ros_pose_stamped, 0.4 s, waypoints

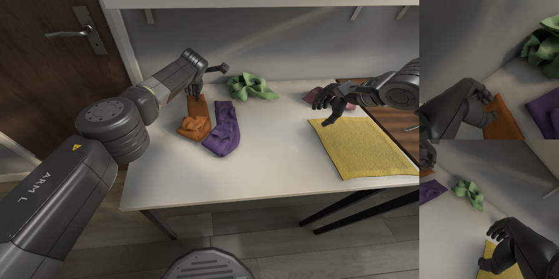R 510 -387 112, 8 0 -100, 99 -7 8, 52, tips 15 13 124, 21 80 125, 4 80 125, -13 81 122, -28 83 109. L 752 -14 16, 2 1 -100, -100 -5 -2, 20, tips 14 -29 125, 21 -64 125, 3 -64 126, -13 -65 122, -28 -67 110. Base. Head -5 42. Camera 162 -10 468, 61 -6 -79, -9 -100 1
right_pose: {position: {x: 0.5104, y: -0.3868, z: 0.1124}, orientation: {x: 0.730, y: 0.682, z: 0.029, w: 0.029}}
right_gripper: {position: 0.0518}
right_thumb: {thumb_x: 0.0150, thumb_y: 0.0132, thumb_z: 0.1242}
right_index: {index_x: 0.0209, index_y: 0.0798, index_z: 0.1255}
right_middle: {middle_x: 0.0042, middle_y: 0.0803, middle_z: 0.1249}
right_ring: {ring_x: -0.0125, ring_y: 0.0807, ring_z: 0.1217}
right_little: {little_x: -0.0277, little_y: 0.0830, little_z: 0.1090}
left_pose: {position: {x: 0.7524, y: -0.0141, z: 0.0162}, orientation: {x: -0.723, y: 0.690, z: -0.004, w: 0.009}}
left_gripper: {position: 0.0200}
left_thumb: {thumb_x: 0.0144, thumb_y: -0.0293, thumb_z: 0.1248}
left_index: {index_x: 0.0208, index_y: -0.0643, index_z: 0.1255}
left_middle: {middle_x: 0.0035, middle_y: -0.0643, middle_z: 0.1256}
left_ring: {ring_x: -0.0126, ring_y: -0.0653, ring_z: 0.1218}
left_little: {little_x: -0.0280, little_y: -0.0674, little_z: 0.1097}
base: {forward: 0.0000, left: 0.0000, turn_left: 0.000}
head: {pan: -0.087, tilt: 0.732}

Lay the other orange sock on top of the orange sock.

right_pose: {position: {x: 0.5106, y: -0.3864, z: 0.1126}, orientation: {x: 0.733, y: 0.679, z: 0.029, w: 0.030}}
right_gripper: {position: 0.0520}
right_thumb: {thumb_x: 0.0150, thumb_y: 0.0127, thumb_z: 0.1244}
right_index: {index_x: 0.0209, index_y: 0.0807, index_z: 0.1249}
right_middle: {middle_x: 0.0042, middle_y: 0.0810, middle_z: 0.1251}
right_ring: {ring_x: -0.0125, ring_y: 0.0804, ring_z: 0.1215}
right_little: {little_x: -0.0276, little_y: 0.0831, little_z: 0.1090}
left_pose: {position: {x: 0.7504, y: -0.0139, z: 0.0122}, orientation: {x: -0.724, y: 0.690, z: -0.003, w: 0.008}}
left_gripper: {position: 0.0077}
left_thumb: {thumb_x: 0.0154, thumb_y: -0.0353, thumb_z: 0.1248}
left_index: {index_x: 0.0209, index_y: -0.0578, index_z: 0.1256}
left_middle: {middle_x: 0.0036, middle_y: -0.0576, middle_z: 0.1255}
left_ring: {ring_x: -0.0126, ring_y: -0.0584, ring_z: 0.1218}
left_little: {little_x: -0.0270, little_y: -0.0602, little_z: 0.1095}
base: {forward: -0.0002, left: 0.0001, turn_left: 0.000}
head: {pan: -0.088, tilt: 0.729}
